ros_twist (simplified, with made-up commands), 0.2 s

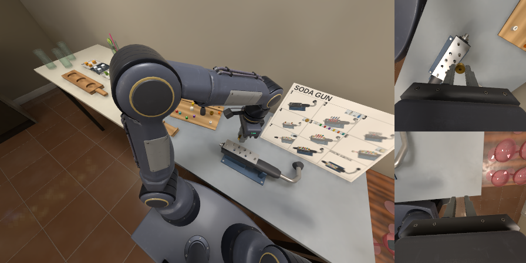R 267 -420 182, 0 0 -100, -1 -100 0, 20. L 386 45 162, 0 1 -100, 86 51 1, 24. Base. Head 33 54. Camera 33 38 619, 49 31 -81, 54 -84 0

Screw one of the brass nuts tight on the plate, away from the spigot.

right_twist: {linear: {x: 0.000, y: -0.002, z: -0.001}, angular: {x: 0.00, y: 0.00, z: 0.00}}
right_gripper: {position: 0.020}
left_twist: {linear: {x: -0.075, y: -0.205, z: 0.025}, angular: {x: -0.02, y: 0.03, z: 0.69}}
left_gripper: {position: 0.000}
cmd_vel: {linear: {x: 0.000, y: 0.000}, angular: {z: 0.00}}
head: {pan: 0.00, tilt: 0.00}
